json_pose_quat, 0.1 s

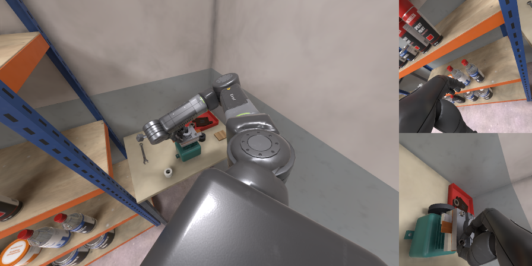R 350 -394 191, -28 -26 -92, 52 -85 8, 3, tips 15 32 124, 16 56 125, 6 44 66, -10 40 59, -21 40 54. L 330 198 142, 0 0 -100, -100 8 0, 96, tips 15 12 123, 21 -106 124, 4 -106 125, -13 -107 122, -28 -104 102. Base. Head -58 47. Camera 32 -69 718, 36 -57 -74, -85 -53 0
{"right": {"position": [0.350, -0.394, 0.191], "rotation": [0.091, 0.946, 0.258, -0.172], "gripper": 0.003, "thumb": [0.015, 0.032, 0.124], "index": [0.016, 0.056, 0.125], "middle": [0.006, 0.044, 0.066], "ring": [-0.010, 0.040, 0.059], "little": [-0.021, 0.040, 0.054]}, "left": {"position": [0.330, 0.198, 0.142], "rotation": [0.000, -0.677, 0.736, -0.001], "gripper": 0.096, "thumb": [0.015, 0.012, 0.123], "index": [0.021, -0.106, 0.124], "middle": [0.004, -0.106, 0.125], "ring": [-0.013, -0.107, 0.122], "little": [-0.028, -0.104, 0.102]}, "base": [0.000, 0.000, 0.000], "head": [-1.013, 0.827]}

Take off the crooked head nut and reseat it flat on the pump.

{"right": {"position": [0.351, -0.394, 0.192], "gripper": 0.000, "thumb": [0.016, 0.039, 0.123], "index": [0.017, 0.049, 0.123], "middle": [0.006, 0.044, 0.064], "ring": [-0.009, 0.041, 0.058], "little": [-0.021, 0.040, 0.052]}, "head": [-1.012, 0.826]}
